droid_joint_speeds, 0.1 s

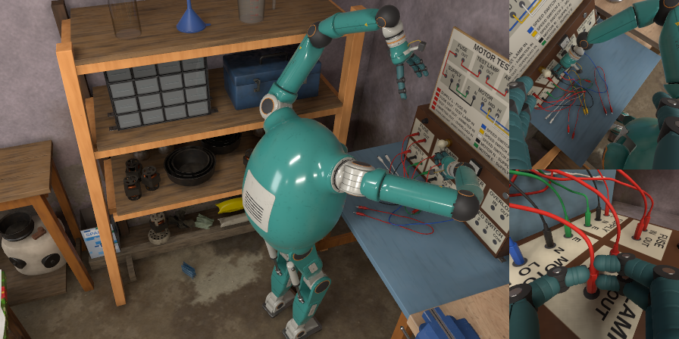R joints 77 85 -79 105 137 -22 -69, 545 -212 173, 48 69 -54, 6 60 80, 4, tips 0 -13 130, 12 7 131, -12 8 132. L joints 159 31 -75 65 -46 85 -79, 282 -174 612, 26 -46 -85, -93 -34 -11, 126, tips 0 75 145, 12 -74 147, -12 -74 147. Torso joints 476. Base. Camera -837 -966 1350, 40 64 -66, 84 -54 0

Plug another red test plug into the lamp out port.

[0.00, 0.00, 0.00, 0.00, 0.00, 0.00, 0.00, 1.00, 0.000, -0.032, 0.021, 0.000, 0.029, 0.010, 0.000, 0.031, 0.011, 0.00, 0.00, 0.00, 0.00, 0.00, 0.00, 0.00, 0.00, 0.000, 0.000, 0.000, 0.000, 0.000, 0.000, 0.000, 0.000, 0.000, 0.000, 0.000, 0.000, 0.00]
